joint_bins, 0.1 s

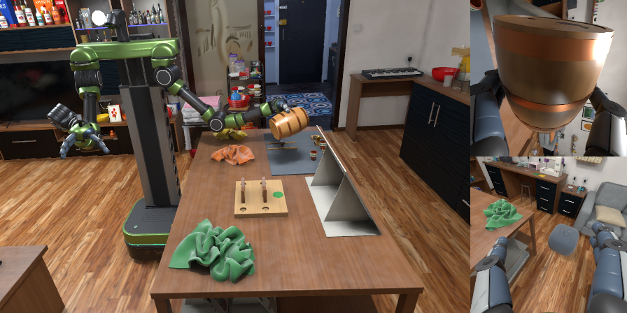R joints -12 39 98 50 -88 63, 747 41 1098, 84 39 -39, 48 -86 17, 126, tips 0 -75 146, 12 74 147, -12 74 147. L joints 83 38 74 105 -72 96, 386 849 1046, 92 20 -33, 36 -12 93, 117, tips 0 66 146, 12 -68 147, -12 -68 146. Torso joints 496. Base. Camera 1759 659 1552, -89 -5 -44, -2 100 -6

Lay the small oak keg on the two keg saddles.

128 128 127 128 128 128 255 128 128 128 128 128 128 128 128 128 128 128 127 128 128 128 206 128 128 128 128 128 128 128 128 128 128 127 130 127
